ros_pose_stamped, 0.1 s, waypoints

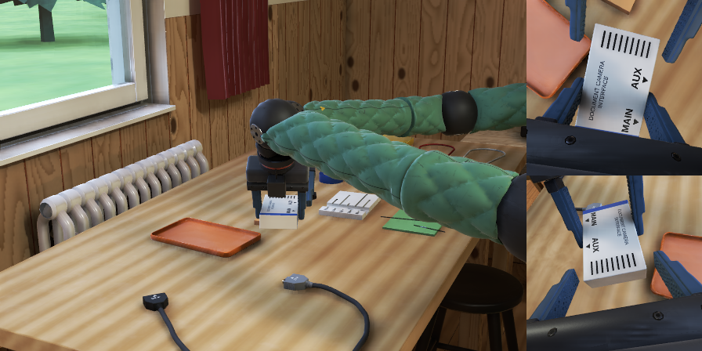R 671 560 90, -43 69 -58, 85 53 0, 94. L 637 614 85, 23 -36 -91, -85 -53 -1, 70. Camera -146 1664 539, 59 -76 -28, -79 -61 -2
right_pose: {position: {x: 0.6713, y: 0.5596, z: 0.0901}, orientation: {x: -0.428, y: -0.779, z: -0.222, w: 0.400}}
right_gripper: {position: 0.0937}
left_pose: {position: {x: 0.6370, y: 0.6144, z: 0.0854}, orientation: {x: 0.853, y: -0.474, z: 0.191, w: 0.103}}
left_gripper: {position: 0.0698}

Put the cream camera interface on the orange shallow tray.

right_pose: {position: {x: 0.6870, y: 0.5394, z: 0.1072}, orientation: {x: -0.429, y: -0.778, z: -0.224, w: 0.401}}
left_pose: {position: {x: 0.6371, y: 0.6149, z: 0.0856}, orientation: {x: 0.853, y: -0.475, z: 0.192, w: 0.102}}
left_gripper: {position: 0.0597}
